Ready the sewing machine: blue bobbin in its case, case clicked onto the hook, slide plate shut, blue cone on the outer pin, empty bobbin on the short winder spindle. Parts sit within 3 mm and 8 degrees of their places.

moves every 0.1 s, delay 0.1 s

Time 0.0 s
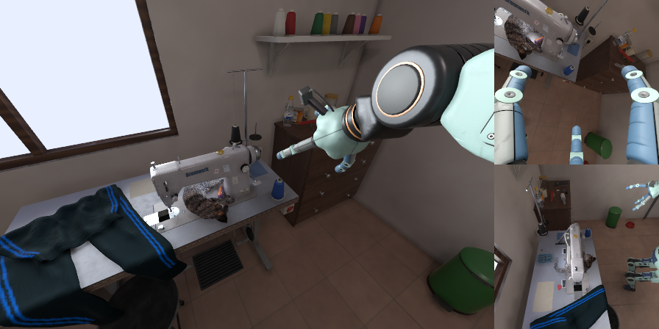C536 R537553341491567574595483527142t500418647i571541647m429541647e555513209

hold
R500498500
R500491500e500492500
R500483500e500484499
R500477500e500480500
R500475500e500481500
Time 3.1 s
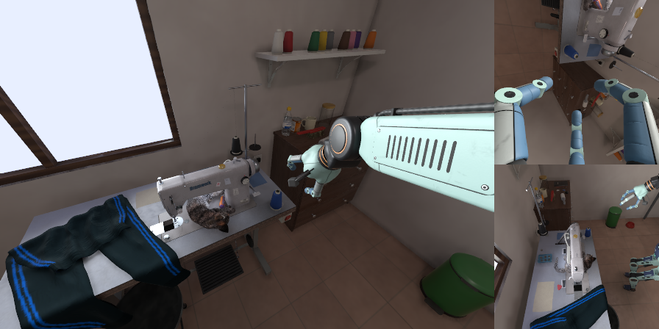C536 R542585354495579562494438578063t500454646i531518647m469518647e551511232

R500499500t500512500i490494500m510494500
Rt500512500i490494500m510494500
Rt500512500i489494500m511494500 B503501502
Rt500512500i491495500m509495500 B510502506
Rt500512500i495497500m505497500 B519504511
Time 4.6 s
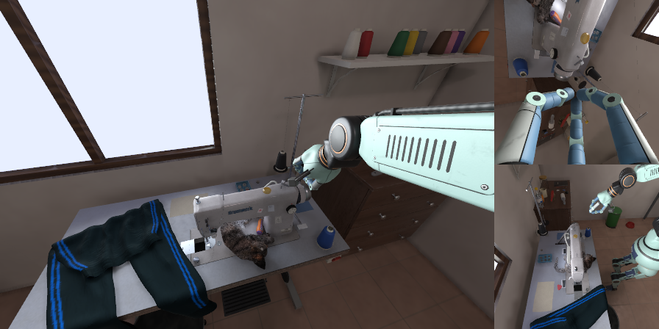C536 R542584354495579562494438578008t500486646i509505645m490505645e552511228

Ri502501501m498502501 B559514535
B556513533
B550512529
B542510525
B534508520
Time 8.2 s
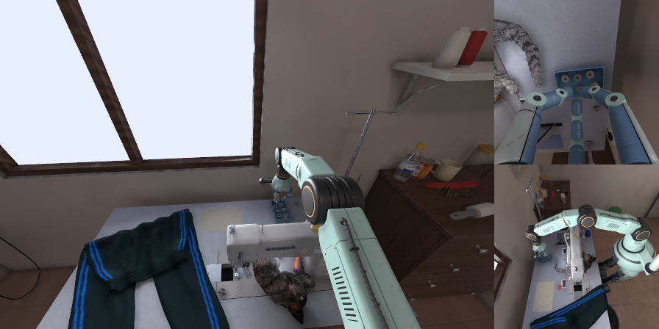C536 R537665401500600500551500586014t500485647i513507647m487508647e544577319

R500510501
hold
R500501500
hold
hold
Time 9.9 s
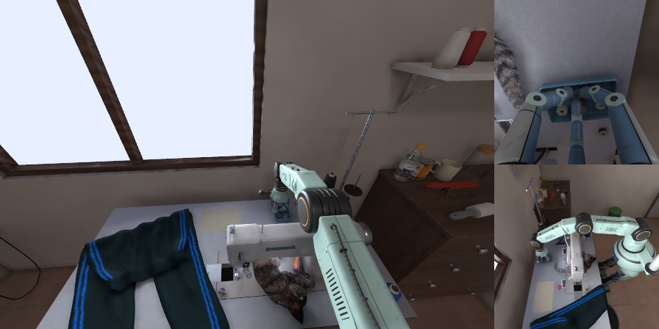C536 R537683402500600500551500586014t500485647i513507647m487508647e544588322

Rt500501500i495497500
hold
Rt500502499i498499499m502499499
Rt500507497i494497496m509496496
Rt500508497i494496496m510495496
R500497500i494496497m508496497
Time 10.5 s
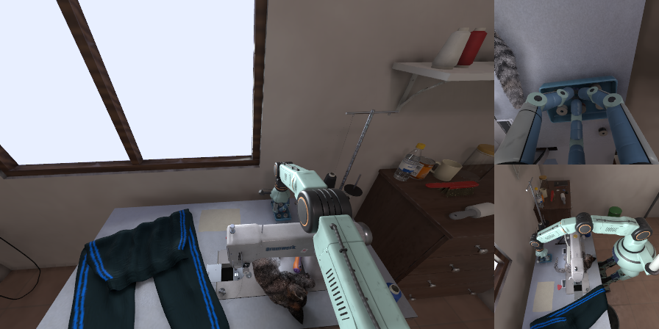C536 R537682402500600500551500586007t500488645i509505646m490506645e544588322

R500492500i494497497m507496497
R500482500t500505498i493496496m507496496
R500471499501499500500t500506497i491495495m508495495
R499459498504498500500t500507496i490495494m509495494
R498452497508498500500t500508496m510494494
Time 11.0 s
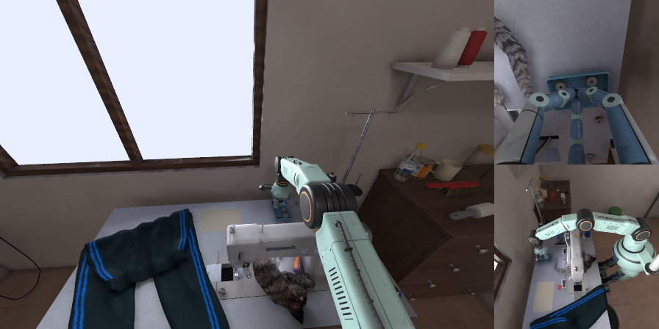C536 R537672402500600502550498586005t500489646i509505646m491505646e544582320

R498448495512497500500i488494493m511493493
R497448494515495500500t500510495i487493492m512493492
R497449493516494500500t500510494i486492491m513492491
R497449493516494500500t500511493i485492490m515492490
R497448493517495500500
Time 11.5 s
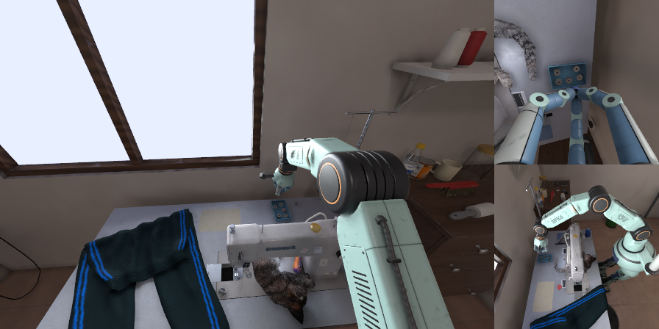C536 R536644400498596528543475587005t500489646i509505646m491505646e545551306

R496450491516495500500t500513493i483491489m516491489
R492452486514493499500t500514493i482490488m517490488
R487456480512491499500t500515492i481490487m518489487
R481464472509490499500i480489486m519489486
R478471466505489498500t500516491i480489485m520488486
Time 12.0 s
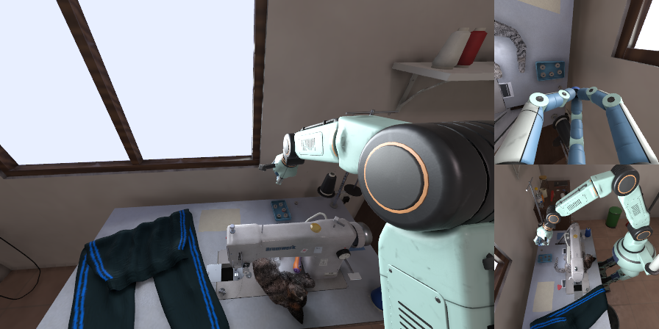C536 R529616391492584554529450582005t500489646i509505646m491505646e545526279

R475478462501489497500t500517490i479488484m521488484
R473483460499489497500t500518489i478488483m522487483
R472486459498489497500i477487482m523487483
R472487458497488496500t500519488i476486481m524486481
R472486459497488496500t500520487i475486480
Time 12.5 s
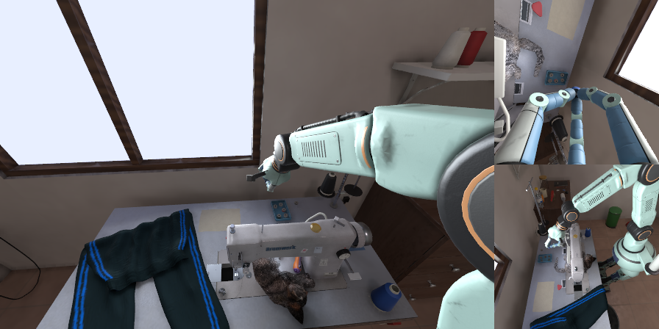C536 R515606368487584552508449586005t500489646i509505646m491505646e546516260

R473487460497489497500t500521487i474486479m525485480
R478489467498491498500t500521486i473485478m526485478
R485493478498494498500t500522486i473485477m527484478
R491497489498497499500t500523485i472484476m528484476
R497499497t500519488i476486481m524486481
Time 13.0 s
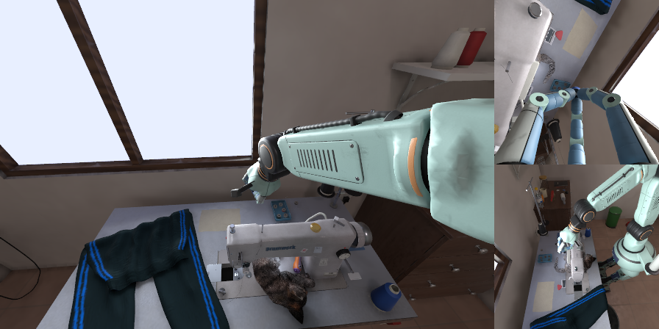C536 R505601353484586547494451587005t500489646i509505646m491505646e548513250

hold
hold
B499500500
B493501500
B482502500
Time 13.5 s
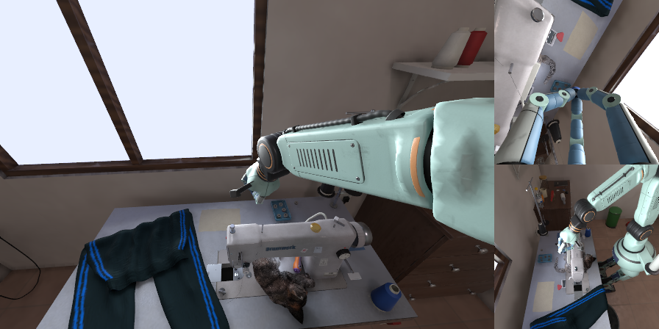C536 R505601353483587547494452587005t500489646i509505646m491505646e548513250

B469502500
B457503499
B448505499
B442505500
B438505500
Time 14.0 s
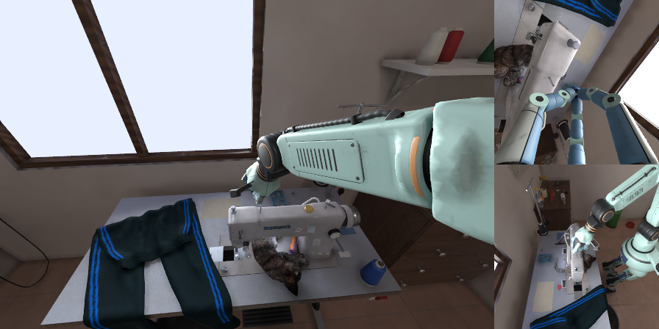C536 R505601353483587547494452587005t500489646i509505646m491505646e548513253

B439505499
B441506499
B447505500
B456504500
B467503500
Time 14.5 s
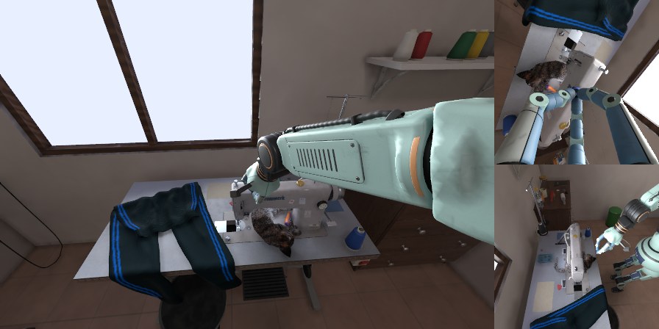C536 R505600353483587547494451587005t500489646i509505646m491505646e548513253

B479502500
B491501500
hold
hold
hold
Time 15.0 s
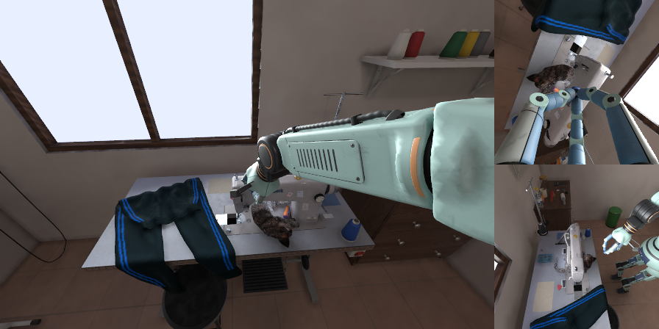C536 R505601353483587547494452587005t500489646i509505646m491505646e548513249

hold
hold
hold
hold
R500512501498498498500
R500526501495495497500
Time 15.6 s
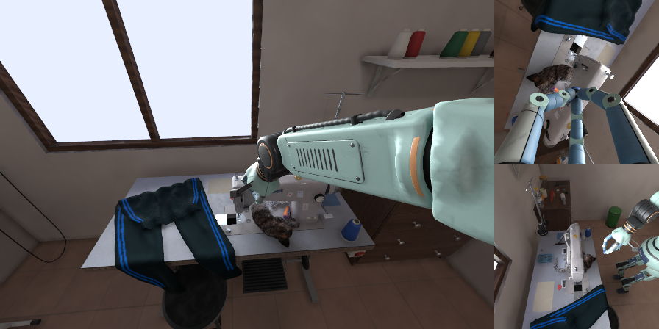C536 R505601353483587547494452587005t500489646i509505646m491505646e548513250

R499539503492492496500
R499546503491491494500
R500548503491490494500
R500547503490490494500
R500548503490490494500
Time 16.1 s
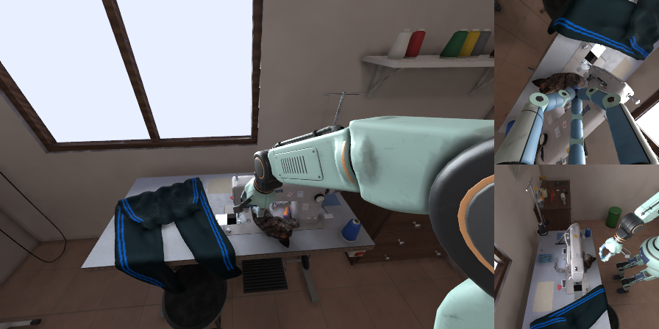C536 R504622354486594532477466591005t500489646i509505646m491505646e542518265

R499549503491490494500
R499548502491491494500
R499548502491491494500
R499549503491491494500
R499549503492491495500
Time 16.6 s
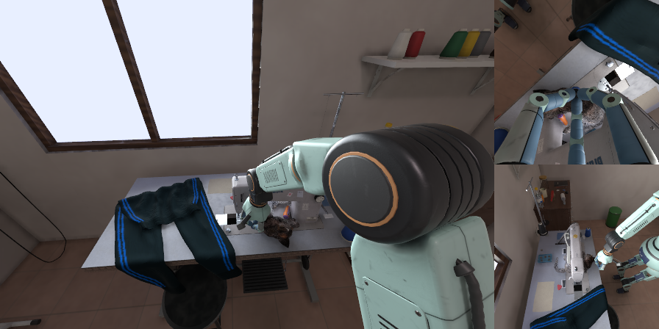C536 R504649354493599512457486589005t500489646i509505646m491505646e534531285

R500549502493493496500
R500547501495495497500
R500542500498497498500
R500535500t500521487i474486479m525485480
R500523500t500523485i471484476m528484476
